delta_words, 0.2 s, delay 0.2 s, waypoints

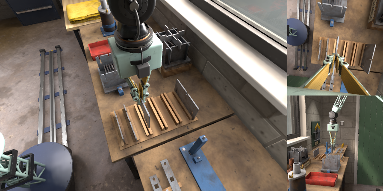R -27 450 318, 1 100 0, 93 -1 36, 4. Camera 1429, -2 81 59, 100 3 0

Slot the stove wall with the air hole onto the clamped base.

R left 40 up 50 away 50 tipleft 1 close 4
